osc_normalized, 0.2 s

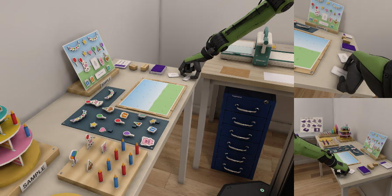R 297 -445 -5, 19 18 -97, 73 -68 2, 11, tips 18 28 107, 18 64 108, 6 44 68, -10 40 60. Base. Camera 619 605 522, -10 -86 -51, -99 12 -1

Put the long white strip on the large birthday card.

[0.004, 0.002, 0.057, 0.000, 0.000, 0.000, 1.00, 0.000, 0.000, 0.000, 0.000, 0.000, 0.000, 0.000, 0.000, -0.006, 0.000, 0.000, 0.000, 0.000, 0.000, 0.000]
